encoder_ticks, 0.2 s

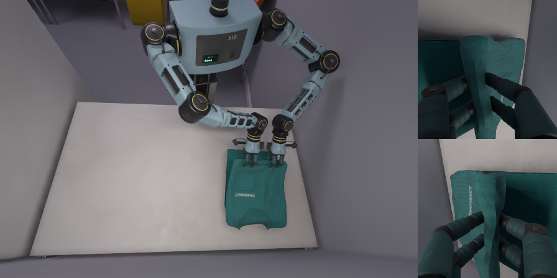R joints 74 -10 -114 70 44 -80 -64, 503 61 147, 58 -22 -79, -74 26 -62, 3, tips 19 -8 129, 19 11 128, -19 13 129, -19 -7 129. L joints 69 51 -104 104 -152 42 65, 544 181 147, 60 -16 -79, 74 -26 62, 3, tips 18 0 130, 19 -19 130, -19 -12 128, -19 5 127. Torso joints 849. Base. Camera 714 -290 1056, -39 21 -90, 31 95 9
2888,1935,754,2844,2549,1138,1325,3,19,-8,129,19,11,128,-19,13,129,-19,-7,129,2829,2632,869,3227,324,2529,2790,3,18,0,130,19,-19,130,-19,-12,128,-19,5,127,849,0,0,2048

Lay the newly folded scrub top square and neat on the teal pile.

2862,1921,744,2844,2542,1135,1344,0,19,15,115,19,-21,107,-19,-21,106,-19,27,103,2800,2654,865,3248,291,2528,2807,0,19,-24,112,19,20,107,-19,19,108,-19,-22,108,849,0,0,2048
